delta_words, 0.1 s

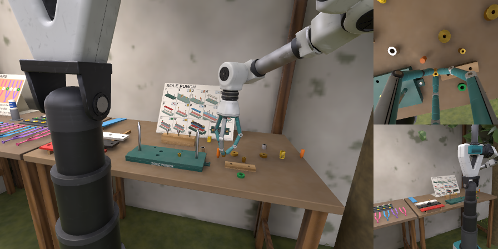R 157 302 661, 0 100 0, 53 0 -85, 8, tips 0 -11 198, 9 6 199, -9 5 199. Base. Camera 351, 1 29 96, 100 -4 0

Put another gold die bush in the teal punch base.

R left 18 up 66 away 7 cw 6 close 8t500511496i484490493m516490493
